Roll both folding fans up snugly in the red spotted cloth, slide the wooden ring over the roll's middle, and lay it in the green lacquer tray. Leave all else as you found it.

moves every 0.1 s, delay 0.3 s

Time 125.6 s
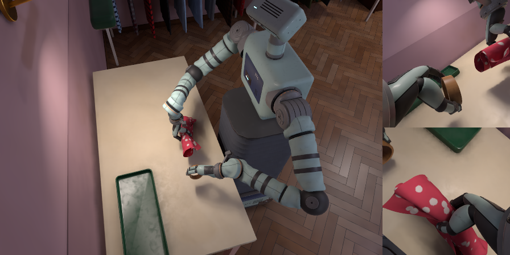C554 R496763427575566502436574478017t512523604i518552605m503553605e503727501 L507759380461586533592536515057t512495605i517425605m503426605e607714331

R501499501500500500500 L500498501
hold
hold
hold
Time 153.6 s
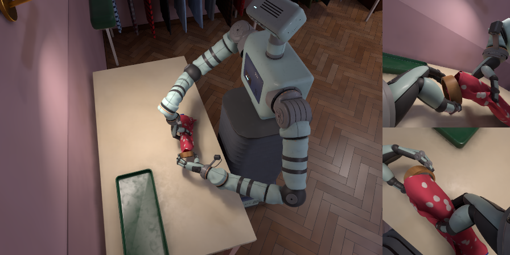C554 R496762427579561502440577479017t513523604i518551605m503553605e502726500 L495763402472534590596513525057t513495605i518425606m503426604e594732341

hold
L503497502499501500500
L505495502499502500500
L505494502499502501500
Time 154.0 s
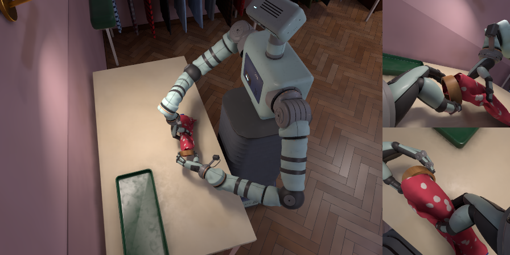C554 R496762427579561502440577479017t513523604i518551605m503553605e502726500 L496761402476534591597511521057t513495605i518425606m503426604e593730340

L505494502
L504493502498500502500
L502491502498499503500
L502491502498498503500
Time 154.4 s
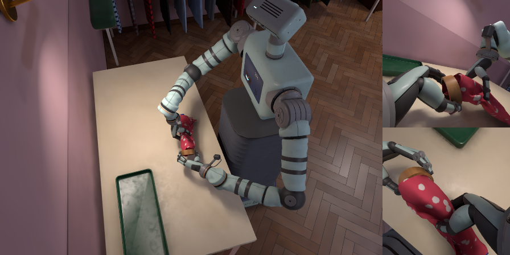C554 R496762427579561502440577479017t513523604i518551605m503553605e502726500 L498760403478535591597512519057t513495605i518425606m503426604e594728338

L502492502498498503500
L501494502t500472496
hold
hold
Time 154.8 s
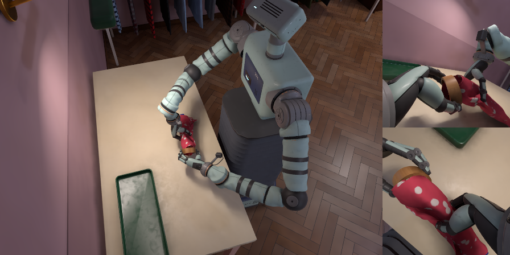C554 R496762427579561502440577479017t513523604i518551605m503553605e502726500 L498757403475537589597517520057t513495605i518425606m503426604e595727338

L501499501500499500500
hold
L501498501
L501497501499500501500
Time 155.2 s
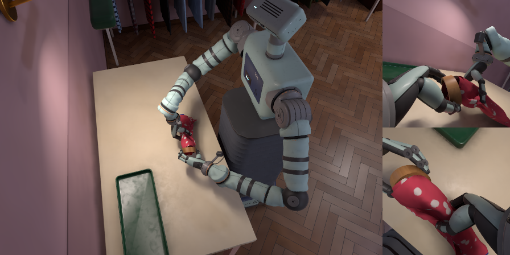C554 R496762427579561502440577479017t513523604i518551605m503553605e502726500 L498756403474537589596518521057t511495604i518425606m503426604e595727338

L502494501496499504500
L503491501494498507500t503472496
L505491502491497510500
L505491501490496512500
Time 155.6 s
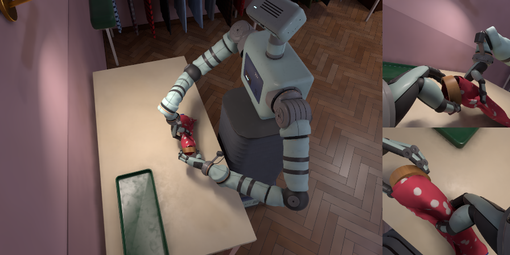C554 R496762427579561502440577479017t513523604i518551605m503553605e502726500 L498756403473538588596519521057t511495604i518425606m503426604e596727337

L505491501489494512500
L505492501489494512500
L503495501493497508500
hold
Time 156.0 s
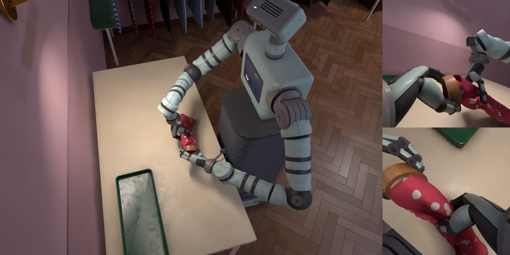C554 R496762427579561502440577479017t513523604i518551605m503553605e502726500 L499753403462545581590536523057t511495604i518425606m503426604e601729340

hold
hold
hold
L500497504501496494500
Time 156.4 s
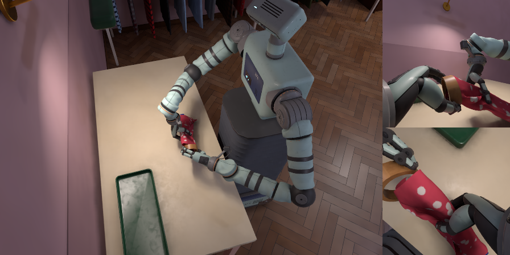C554 R496762427579561502440577479017t513523604i518551605m503553605e502726500 L500752402454547575586547523057t511495604i518425606m503426604e604731342

L500497505501493488500
L500498503500491485500
L500499503500492484500
L500499503501495483500t504472496
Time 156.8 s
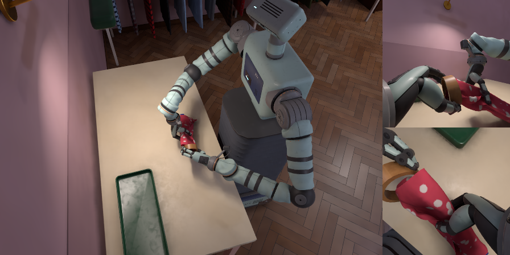C554 R496762427579561502440577479017t513523604i518551605m503553605e502726500 L500751403454549574587541527057t511495604i518425606m503426604e598724335

L500498502502497483500
L499498502502499483500
L498499501503501483500e473471491
L498499501504503483500
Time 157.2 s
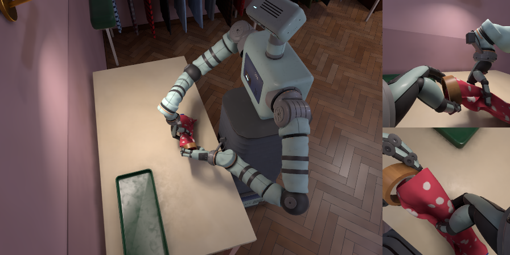C554 R496762427579561502440577479017t513523604i518551605m503553605e502726500 L500752404460559570591519536057t512495605i518425606m503426604e586713329

L498498500504503484500
L498498500504503484500
L499499501504503483500
L498499501504503483500t501472496
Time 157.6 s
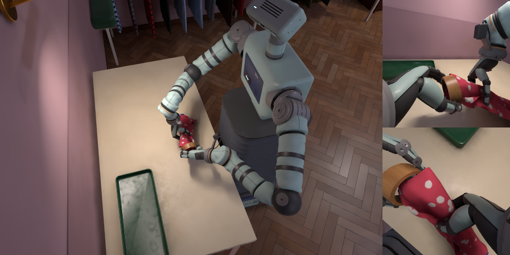C554 R496762427579561502440577479017t513523604i518551605m503553605e502726500 L499752404477563574594493535057t513495605i518425606m503426604e575700326

L498498500504503485500
L499498500502502491500
hold
L501498501500500499500
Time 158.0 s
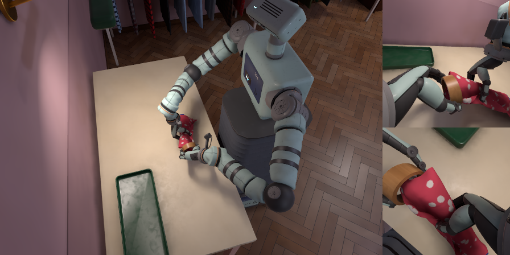C554 R496762427579561502440577479017t513523604i518551605m503553605e502726500 L499753404496561579590468529057t513495605i518425606m503426604e565688325

hold
hold
hold
Le502506500
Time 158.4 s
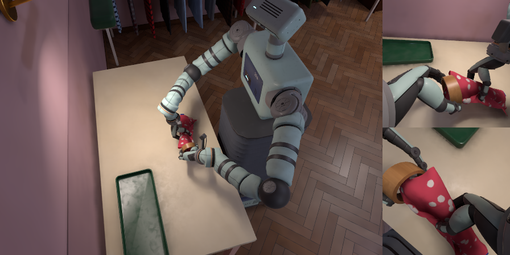C554 R496762427579561502440577479017t513523604i518551605m503553605e502726500 L498752403500560580589463528057t513495605i518425606m503426604e564686326

Le507513499
L501498502e510520500
Le512522500
L501499502498500504500e513522500
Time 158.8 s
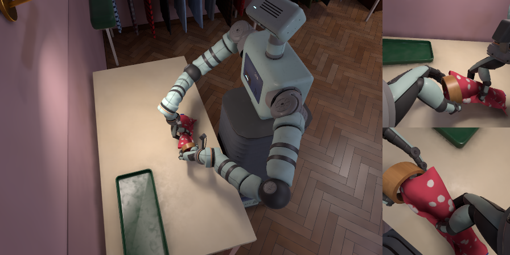C554 R496762427579561502440577479017t513523604i518551605m503553605e502727500 L498752404500560580588463528057t513495605i518425606m503426604e566689325

L502499502496500511500
L502498502495501516500
L502498503494501517500
L502499503494501517500t500472496
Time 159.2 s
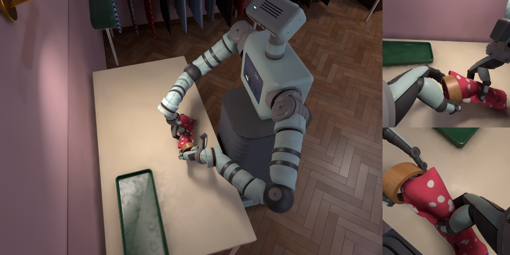C554 R496762427579561502440577479017t513523604i518551605m503553605e502727500 L498753404496563578591470529057t513495605i518425606m503426604e572698326

L502499503494501518500
L501499502494500518500
L501499502494500517500
L502500502494501517500
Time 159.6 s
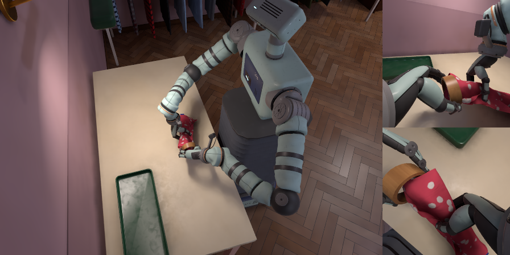C554 R496762427579561502440577479017t513523604i518551605m503553605e502727500 L498753404478567571596501528057t511495604i518425606m503426604e580708327

L502500502494501518500
L502499502495500518500
L502500502495500518500
L502500503494500518500e524528523
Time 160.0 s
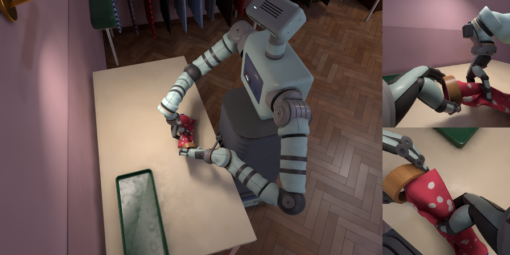C554 R496762427579561502440577479017t513523604i518551605m503553605e502727500 L498753404461565566592529526057t511495604i518425606m503426604e590720332

L502500503494500517500
L502499502495500517500
L502500502495499518500t503472496
L501500502495499518500
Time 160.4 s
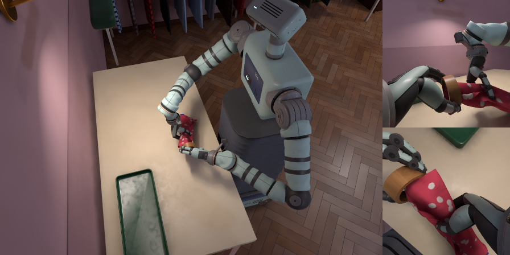C554 R496762427579561502440577479017t513523604i518551605m503553605e502727500 L498753405447559561583551523057t511495604i518425606m503426604e601732342

L501500502494500518500
L502501501494500517500
L502501501495500517500
L501500502496500514500
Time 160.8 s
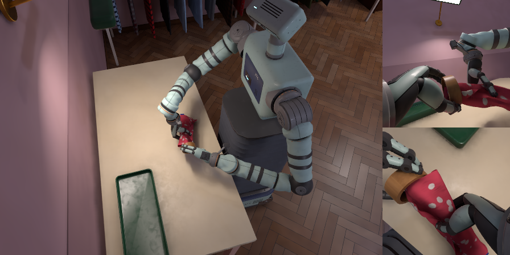C554 R496762427579561502440577479017t513523604i518551605m503553605e502727500 L498753405433548557566573518057t512495605i518425606m503426604e613746365

hold
hold
hold
hold
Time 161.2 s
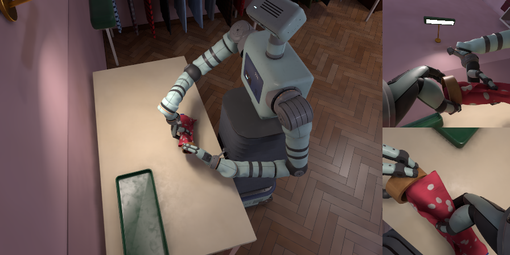C554 R496762427579561502440577479017t513523604i518551605m503553605e502726500 L498754405425538554552584513057t512495605i518425606m503426604e614752383

hold
R501498501499502506500 L502498501501498498500
R501497501498504512500 L503498500502496496500
R502497502498505514500 L504498499502495495500
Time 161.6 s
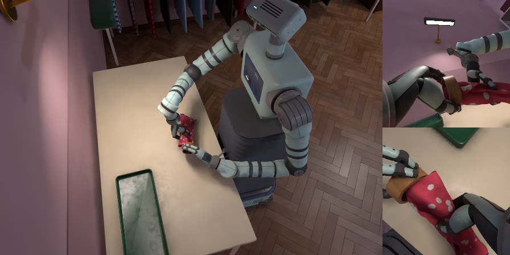C554 R496762427579561502440577479017t513523604i518551605m503553605e502727500 L498754405425538554552584514057t512495605i518425606m503426604e614752383

R502497502498505514500 L504497499501495494500
R502498501499504515500 L504498500501495494500
R501498501499504515500 L503498499502495495500
R501498501498505514500e506507505
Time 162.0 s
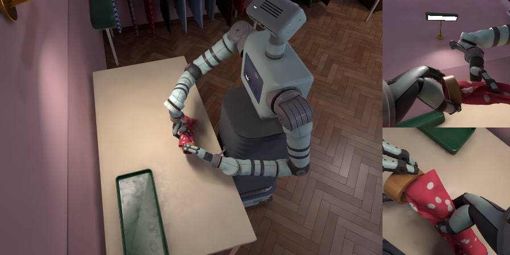C554 R496762427565576496425564481017t513523604i518551605m503553605e503729504 L499753404424542550557580519057t512495605i518425606m503426604e617751381

R502497501498505514500
R503498501499504514500
R502498501499504514500
R502498501499505515500
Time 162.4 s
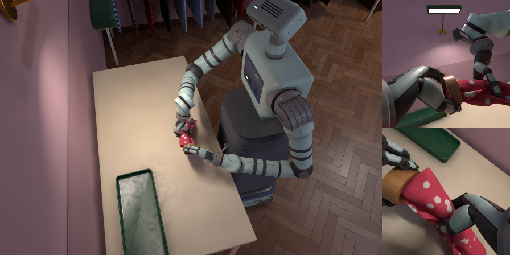C554 R496762427546588490412545486017t513523604i518551605m503553605e505731507 L500753403424545547560577523057t512495605i518425606m503426604e619750379

R502498501498505515500
R502499501498504514500
R502499501499504514500
R502498501499505515500
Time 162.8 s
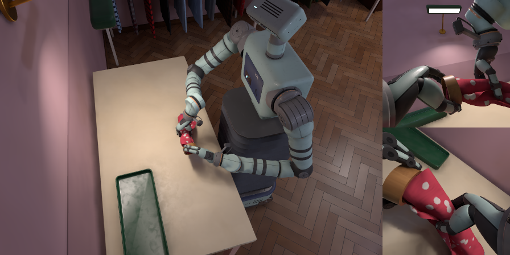C554 R496762427525596485403524492017t513523604i518551605m503553605e507733508 L500753403424545547560577523057t512495605i518425606m503426604e619750379

R503498501498505515500
R503498501498504514500
R502498501499504513500
R501499501499503508500
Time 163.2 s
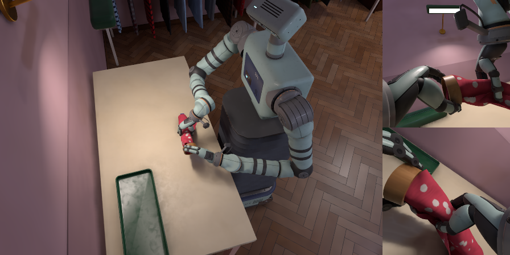C554 R495762427502598482400502498017t513523604i518551605m503553605e510736508 L500753403424545547560577523057t512495605i518425606m503426604e619750379

R501499501500501503500
hold
R501499501500500500500
hold
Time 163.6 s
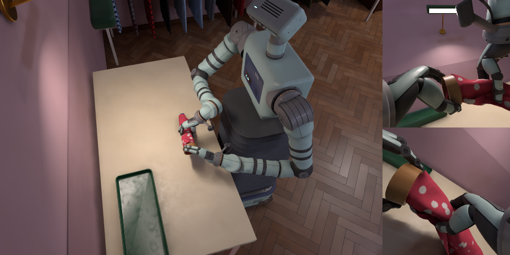C554 R495762427489598481401490502017t513523604i518551605m503553605e512737507 L500753403424545547560577523057t512495605i518425606m503426604e619750379

L500499501503504500500
L498500501506507500500
L497500500508508500500e491503498
R500498501500500501500 L497500501508508501500
R501498501499501504500 L499499502
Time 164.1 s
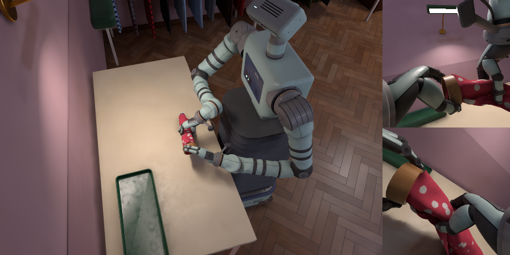C554 R496762427489598481401490502017t513523604i518551605m503553605e512737507 L500754404426543552561576523057t512495605i518425606m503426604e617750378

R502498501499502508500 L501496502501502500500
R502498501499503509500 L502495502
R502499500499503510500 L502495501t504472496
R501499501499503510500e510507498 L502496501
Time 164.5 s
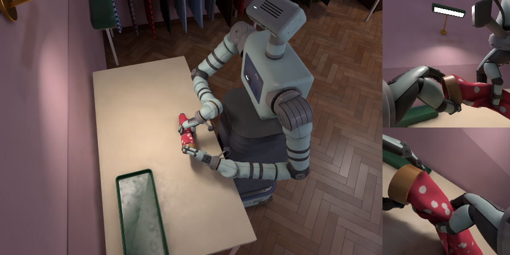C554 R495762427485597480401486503017t513523604i518551605m503553605e513738507 L499754404431538561562574524057t512495605i518425606m503426604e615751377

R501499501499503509500 L502496502
R502498501499502505500
hold
Lt501472496
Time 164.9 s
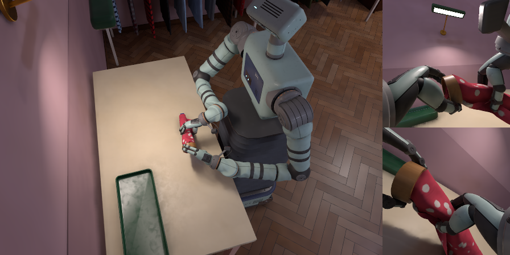C554 R495762427470593480404472508017t513523604i518551605m503553605e516741506 L499752404431538562563574524057t514495605i518425606m503426604e615750376

R500499501
hold
R500500501 L501499501500500499500
R499501500501500500500 L501500500501500498500
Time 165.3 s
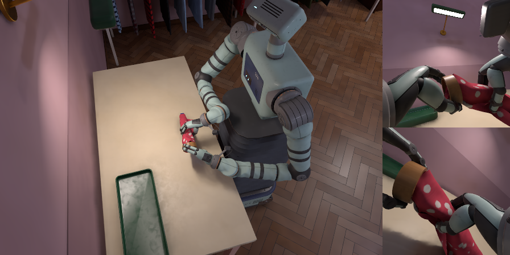C554 R495761427468592480405469509017t513523604i518551605m503553605e517741505 L499752405431538562563574524057t514495605i518425606m503426604e615750376

R499502499502499499500 L500502499502501496500
R500503499502499498500 L500504499503502493500
R500504499503499497500 L500506498503502490500t500472496
R501505499504499496500 L500508498504502488500
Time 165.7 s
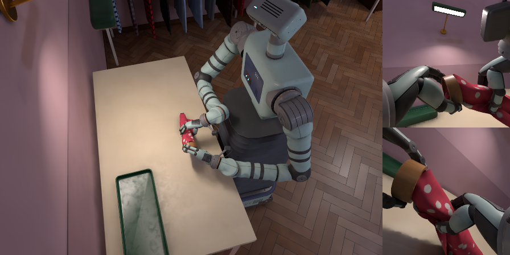C554 R495763426468593481405469508017t513523604i518551605m503553605e516740505 L499753404433539563565571525057t513495605i518425606m503426604e615749374

R501507499505499495500 L500510498505503486500
R501507498505499495500 L500511497505504485500
R500508498505499495500 L500512497505504484500
R500508499506499495500 L500512497506504483500
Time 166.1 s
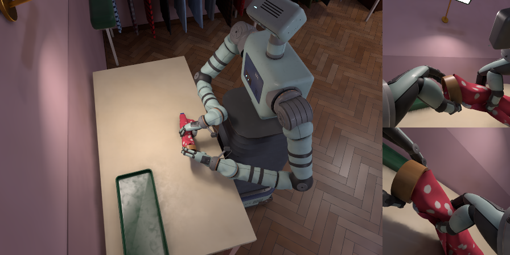C554 R495766426474596487403475505017t513523604i518551605m503553605e516741504 L499757403443546568578557527057t512495605i518425606m503426604e611743358

R501509499506499495500 L500513498506505483500
R501509499506499495500e497497493 L499513498506505483500
R500508499505499495500e497496494 L499512498506505484500
R500508500505499495500e499498494 L499511498505505486500
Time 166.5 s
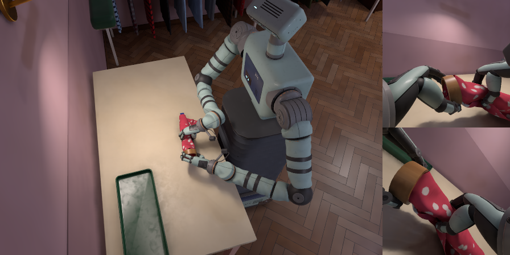C554 R495770425482598495402482502017t513523604i518551605m503553605e517740501 L499764402460551576591533525057t512495605i518425606m503426604e600732342

R500507500505500497500 L500510499504504491500
R501506500504500499500 L501510499504501497500
R501505500503500500500 L502507500503500500500
R501504501 L502506501502500500500
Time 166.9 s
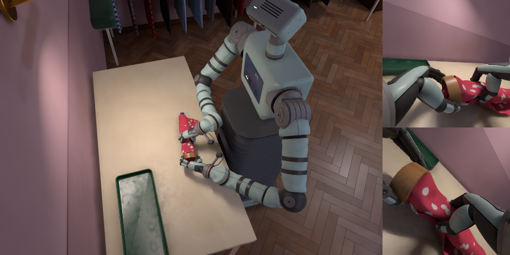C554 R495775424488599503401488499017t513523604i518551605m503553605e517740498 L499770401475551582597513521057t511495604i518425606m503426604e591724335

R501502501501500500500 L501503501
R500502501501500500500 L500501501501500500500
R500500501 L500500501
hold
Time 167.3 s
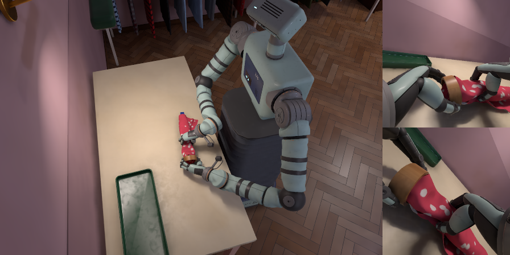C554 R495777424488599507401488499017t513523604i518551605m503553605e517740496 L500773401476548584597511522057t511495604i518425606m503426604e592728338

Lt504472496
hold
Ri499491497m501493498
Rt501509497i499498499m501499499
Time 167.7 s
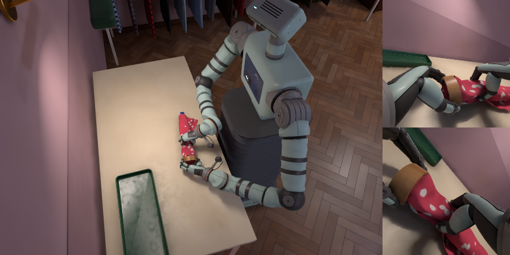C554 R495777424488599507401488499017t513523604i518551605m503553605e517740496 L499773401476548585597511522057t511495604i518425606m503426604e593728338

Rt500494500i500512501m500511500
Rt500484500i500521501m500519500
Rt500481500i500522500m500519499
Rt500486500i500513499m500511499
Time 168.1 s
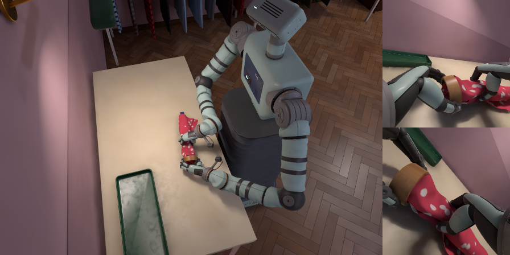C554 R495777424488599507401488499019t513523604i518553605m503556605e517740496 L499773401476548584597511522057t513495605i518425606m503426604e593728338

R501499501t500494500m500504500
hold
hold
hold
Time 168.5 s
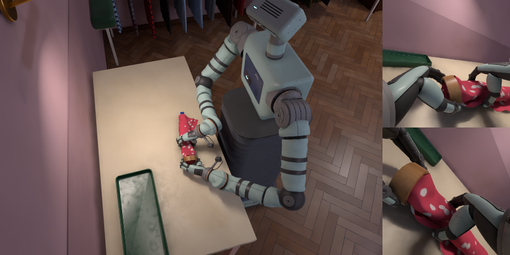C554 R495777424488599507401488499055t513505604i518573605m503573605e517740496 L499773401476548584597511522057t513495605i518425606m503426604e593728338

Ri500500501
hold
R500497501
R500492501
R501485501
R501480501
R501476501e503500496 Lt501472496
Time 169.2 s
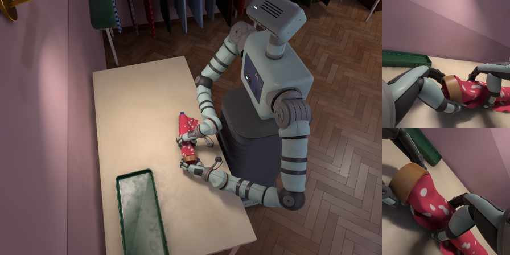C554 R495776424488599507401488499056t513505604i518573606m503573605e517740496 L499773401476548584597511522057t513495605i518425606m503426604e593728338

R501473502e504501495
R501473501e506502494
R501483501
hold
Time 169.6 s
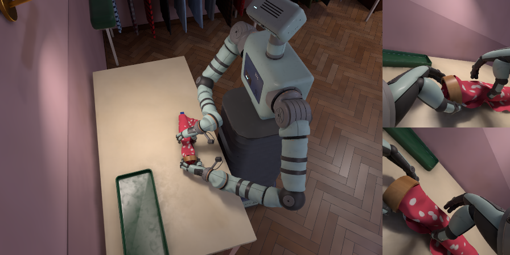C554 R495766424489599507401489499056t513505605i518573606m503573605e519740495 L499773401476548584597511522057t512495605i518425606m503426604e593728338

hold
hold
hold
R498497496493498500500
R495496491486496499500
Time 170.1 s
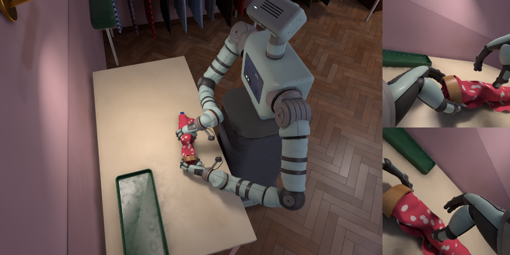C554 R495762424488599507401489499056t513505605i518573606m503573605e521741494 L499773401476548584597511522057t512495605i518425606m503426604e593728338

R494496490483496498500
R494496491483496498500e478486516
R494496491483496498500e480487516
R494496490483496498500e484489516
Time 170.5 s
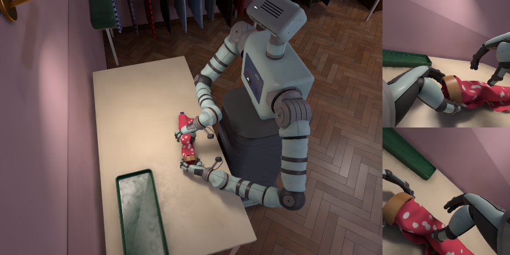C554 R493761419490599487401490496056t513505605i518573606m503573605e514737498 L499773401476548584597511522057t512495605i518425606m503426604e593728338

R495496490483496498500e488490516
R495496490483496498500e490491515
R494497490483496498500
R494497490482496498500
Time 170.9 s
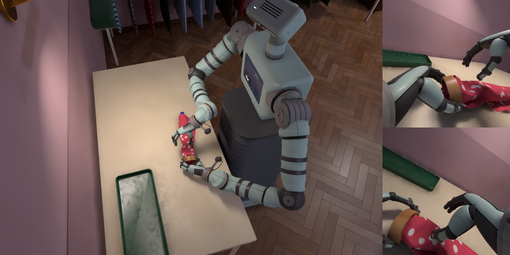C554 R491760415494594465401491493056t513505605i518573606m503573605e507732505 L499773401476548584597511522057t512495605i518425606m503426604e593728338

R494497490482496499500
R495499490484496499500
R498503492488497499500
R500507495493498499500
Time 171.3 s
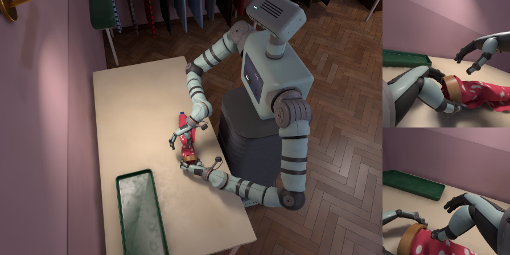C554 R488759409499582442401491490056t513505605i518573606m503573605e505731511 L499773401476548584597511522057t512495605i518425606m503426604e593728338

R501509497e501501500
R502509499499500500500e501501498
R502508499
R502507499
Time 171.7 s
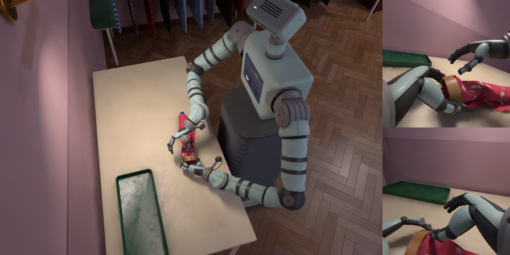C554 R487762405502574433401491487056t513505605i518573606m503573605e506732512 L499773401476548584597511522057t512495605i518425606m503426604e593728338

R502504500
hold
hold
hold
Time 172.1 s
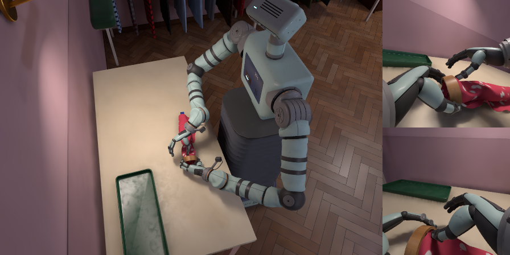C554 R488766405502574433401491488056t513505605i518573606m503573605e507733511 L499773401476548584597511522057t512495605i518425606m503426604e593728338

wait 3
R500500500
R500502499
R501503499
R501503499
hold
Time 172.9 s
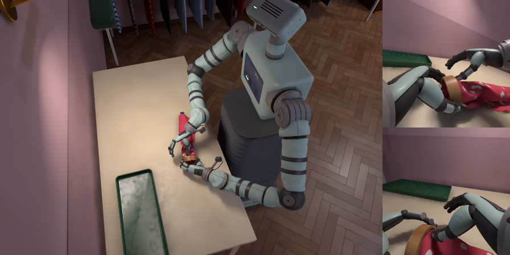C554 R488766404502574433401491488056t513505605i518573606m503573605e507733511 L499773401476548584597511522057t512495605i518425606m503426604e593728338

hold
hold
R500499502 L500497502497500500500
R500499503 L500495503494500499500
R500499503 L501495504493500499500
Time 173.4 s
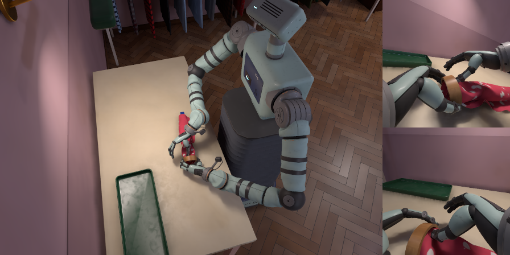C554 R488768404502574433401491488056t513505605i518573606m503573605e507733510 L499773401476548584597511522057t512495605i518425606m503426604e593728338

R500498503 L500496504492500499500
R501498504 L500495504492501499500
R501498504 L500495503493501499500
R500498503 L500495503493500498500
